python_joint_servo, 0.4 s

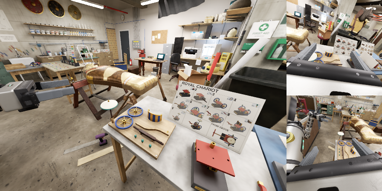R joints 58 48 21 144 -60 88 7, 230 -147 448, 39 87 -29, 90 -29 33, 110. L joints 3 38 53 134 -80 76 -11, 360 318 365, 79 -60 -7, -60 -80 9, 110. Torso joints 470. Base. Camera 129 18 490, 86 17 -49, 20 -98 0
right.servo_j([1.021, 0.831, 0.364, 2.508, -1.052, 1.536, 0.126])
right.gripper.move(0.110)
left.servo_j([0.044, 0.666, 0.923, 2.334, -1.388, 1.334, -0.183])
left.gripper.move(0.110)
torso.move(0.470)
base.move(0.000, 0.000, 0.000)

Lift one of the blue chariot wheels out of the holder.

right.servo_j([1.021, 0.832, 0.365, 2.507, -1.050, 1.537, 0.126])
left.servo_j([0.043, 0.665, 0.925, 2.334, -1.388, 1.334, -0.184])
base.move(0.000, 0.000, -0.227)
